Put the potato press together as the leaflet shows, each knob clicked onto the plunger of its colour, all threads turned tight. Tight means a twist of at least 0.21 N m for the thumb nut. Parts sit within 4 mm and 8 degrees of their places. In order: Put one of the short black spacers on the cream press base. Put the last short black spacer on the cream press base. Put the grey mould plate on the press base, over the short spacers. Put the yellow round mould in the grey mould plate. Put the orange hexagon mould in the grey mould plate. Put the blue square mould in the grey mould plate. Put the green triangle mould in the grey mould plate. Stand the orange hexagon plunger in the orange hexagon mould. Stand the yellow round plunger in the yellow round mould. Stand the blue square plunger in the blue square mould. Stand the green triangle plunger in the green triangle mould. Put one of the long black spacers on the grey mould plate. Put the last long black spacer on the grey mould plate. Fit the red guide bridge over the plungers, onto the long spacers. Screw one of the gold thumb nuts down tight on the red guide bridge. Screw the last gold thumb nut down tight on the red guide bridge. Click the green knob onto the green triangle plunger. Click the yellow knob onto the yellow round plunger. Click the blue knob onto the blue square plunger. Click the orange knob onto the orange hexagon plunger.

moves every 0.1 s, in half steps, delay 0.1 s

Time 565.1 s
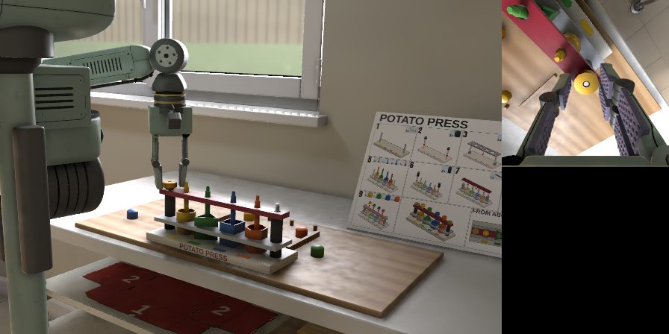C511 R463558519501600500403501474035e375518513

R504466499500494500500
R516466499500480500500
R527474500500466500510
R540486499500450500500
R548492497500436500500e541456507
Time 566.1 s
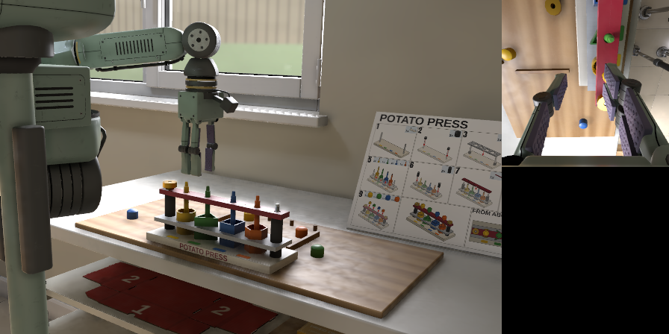C511 R481551518500600500453500412045e394506520

R552514499500430500500e552514531
R552526499500430500500e551512527
R554534497501430499500e551514524
R552548499501430499500e548518524
R552560499499432499500e548528527
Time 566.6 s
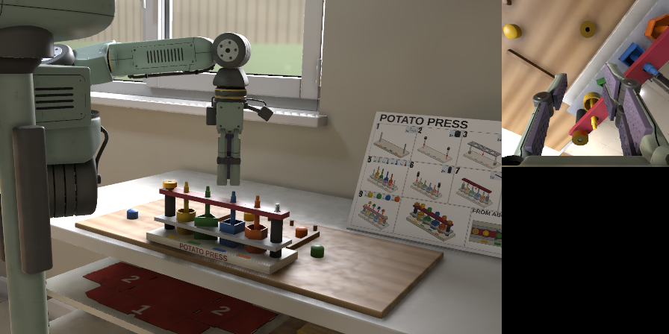C511 R494556518500600501510501400045e405508526

R547562498499440499500e547534525
R540560497501448499500e539528519
R523552498501466499500e522516510
R513544499501484499500
R504526502
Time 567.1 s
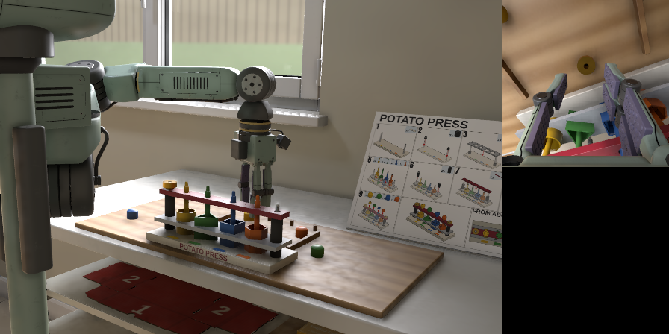C511 R506572517500600501557501418045e417515531

R500508500499498499500
hold
R500498500500500500500
R500504500
R500520500
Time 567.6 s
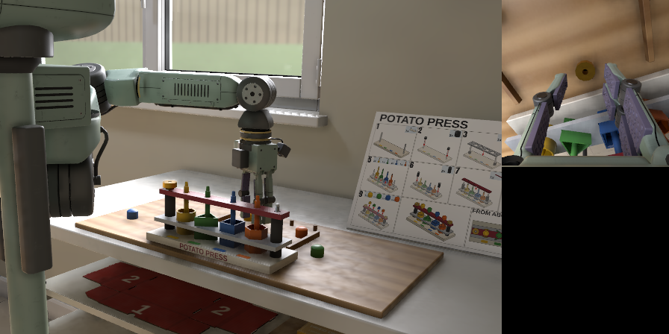C511 R506575518500600501559500419045e417516532

R501538501
R501542501
R500534500500500500476
R499520499
hold
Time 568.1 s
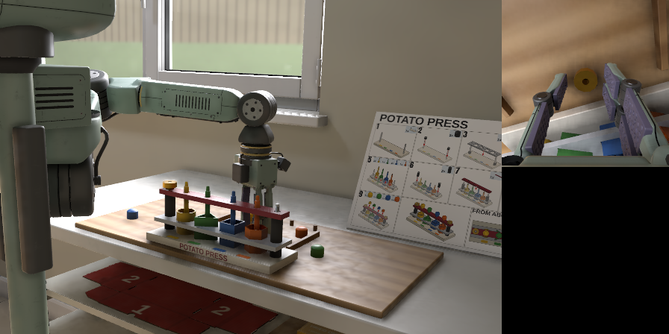C511 R506583518500600501559501419045e417519533

hold
hold
hold
hold
hold
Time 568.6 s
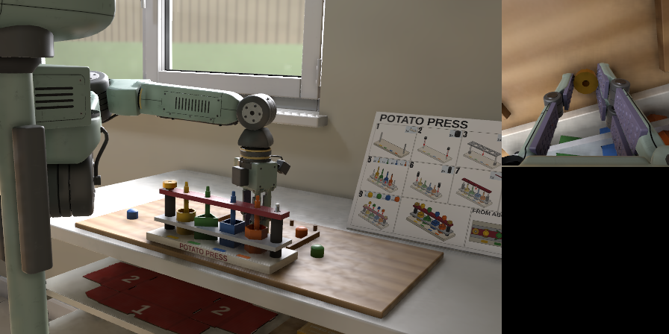C511 R506584518500600501559501419028e417519533

R500496500500500500490
R501482499
R503462495500494500500
R505440479500478500500
R511428461500460500500e517470492
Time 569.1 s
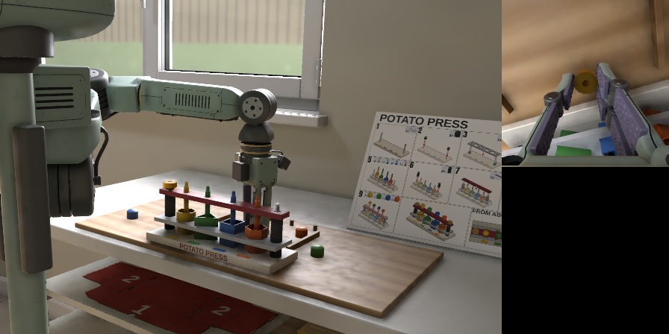C511 R507580517500600501561500420027e417517532

R514424447499446501500e527476494
R517426441497438500500e533478495
R518424439500434500500e536472492
R518428439500434500500e540472491
R518438439500432500500e543476491
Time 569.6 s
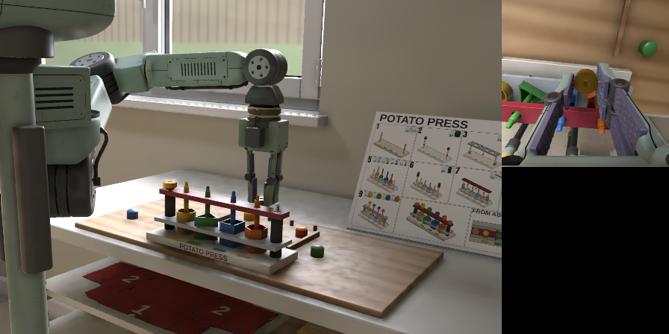C511 R510560504500600501591500459027e424509530

R516454440499434501500e544486495
R518466439497436500500e548496497
R517478444499438499500e543494494
R514492455500450500500e529484490
R509504468500464500500
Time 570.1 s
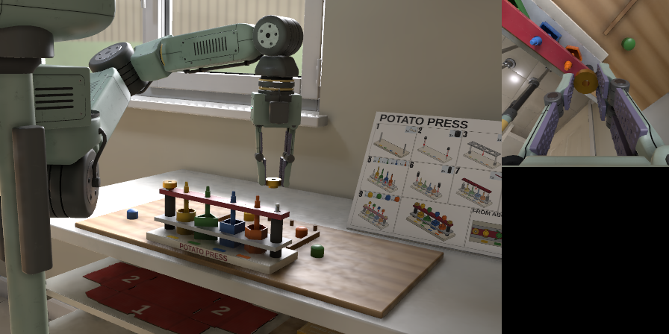C511 R515548488500600500598500518027e436505528

R504520483499480499500
R502530493499492499500
R500522497
hold
R500500500500500500500
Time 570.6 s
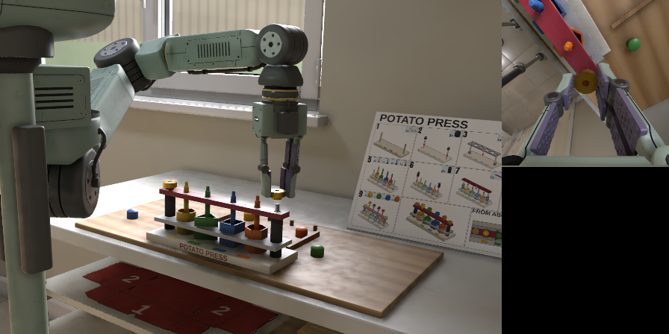C511 R516553483500600500594499535027e438503527

hold
hold
R501504501
R501508504
R501510504
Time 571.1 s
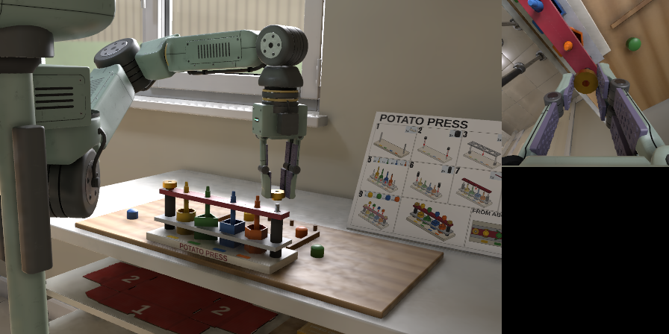C511 R516553483500600500594499535027e438504527

R501508501
R500508500
R500510500
R500500500
hold
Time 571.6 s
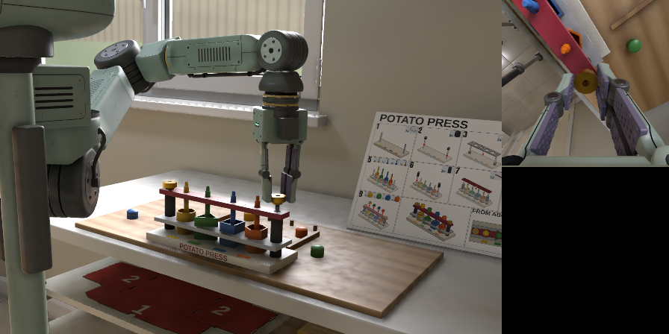C511 R516555483501600500594499535027e438504528

hold
hold
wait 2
R499492499e504504502
R499484499500502500500e508510503
Re507508502
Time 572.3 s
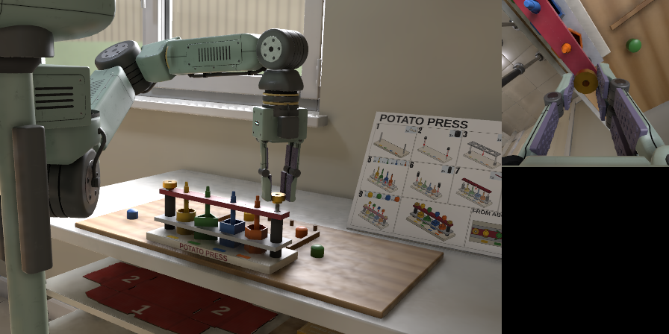C511 R516554483501600500594499535027e438505528

R500496500
hold
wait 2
R500504500
R500508500
R500510500
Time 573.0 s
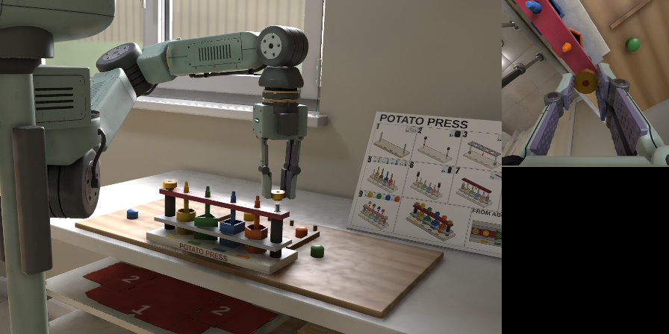C511 R516553483500600500594499534027e439506528

R500508500
R500508500
R500510500
R500510500
R500510500
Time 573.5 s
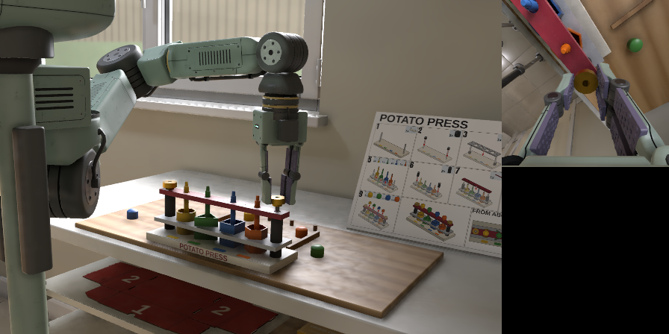C511 R516556483500600500594499534027e439507529

R500508500
R500508500
R500500500
hold
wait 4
R499500501500550500500
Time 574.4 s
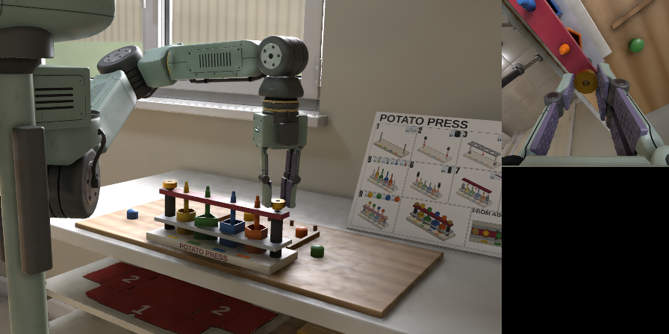C511 R516557483500600500594499534027e439507529

R499500501501600501500
R499500501501618501500e527558519
R499500501500618500500e516540512
R500500500500620500500e508520506
R500500500501620501500e499498501
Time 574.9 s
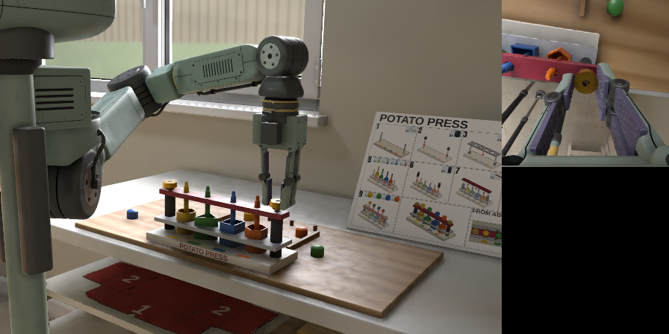C511 R517557483501600500584500446027e443517532

R500500500501620501500e500498500
R500500500501620501500e506504500
R500500500501620501500e500498500
R500500500501620501500e501496499
R500500500503622500500e500498500
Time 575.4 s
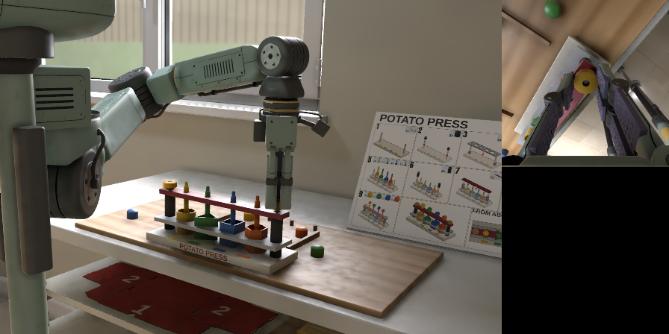C511 R517557483500600500489500401027e444517532

R499500499501622499500e501500499
R499500499500620500500e500500500
R499500499501620501500e499494499
R497500500501620501500e500498500
R497500500500620500500e499504501
